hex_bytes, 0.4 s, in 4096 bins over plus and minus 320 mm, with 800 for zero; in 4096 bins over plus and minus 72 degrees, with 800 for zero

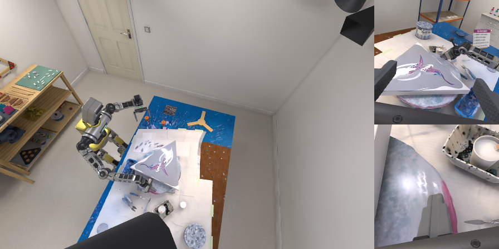R -173 1617 342, 61 75 -24, -23 -13 -96, 0. L -305 1270 892, 35 29 -89, -93 -1 -37, 110. Base. Camera 2489, 6 83 55, 100 -7 0

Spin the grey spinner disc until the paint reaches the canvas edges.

7C88187D88BB7B9780FFA800800800800800800000800800800
